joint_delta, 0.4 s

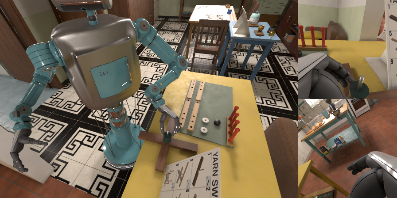R joints -52 6 47 130 76 -29 52, 243 -455 108, 83 44 -35, 35 -89 -30, 96, tips 15 -12 123, 21 106 124, 4 106 125. L joints 43 35 -78 117 -12 -78 141, 482 87 69, 50 -53 -69, -73 -68 -1, 33, tips 15 -21 125, 22 -68 126, 5 -70 125. Torso joints 363. Base. Camera 759 -207 678, -60 41 -69, 59 81 -4

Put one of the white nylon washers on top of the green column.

L618616533582705542306522t500510499i499486499m500488500 B500500500
